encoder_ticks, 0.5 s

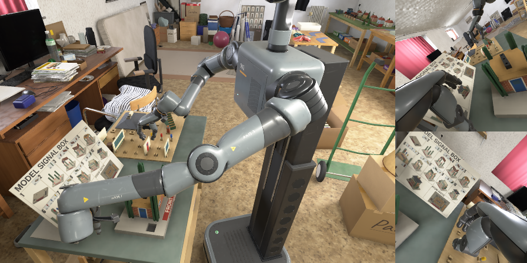R joints 13 65 -49 127 9 -75 88, 488 -242 178, 3 0 -100, 94 -35 3, 25, tips 16 26 123, 25 67 124, 6 68 124, -13 40 66. L joints 59 20 -24 28 92 -74 -88, 683 126 154, 3 -27 -96, -13 95 -27, 96, tips 17 13 122, 29 -106 123, 6 -107 125, -18 -107 121. Torso joints 782. Base. Camera 475 682 829, -20 -80 -57, -97 23 1
2191,2782,1490,3494,2149,1197,3049,25,16,26,123,25,67,124,6,68,124,-13,40,66,2714,2276,1777,2364,3098,1202,1046,96,17,13,122,29,-106,123,6,-107,125,-18,-107,121,782,0,0,2048

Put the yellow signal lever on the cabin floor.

2040,2932,1565,3414,2126,1451,3083,26,17,26,123,25,67,124,6,68,124,-13,40,67,2714,2276,1777,2365,3098,1203,1046,96,17,13,122,29,-106,123,6,-107,125,-18,-107,121,781,0,0,2048
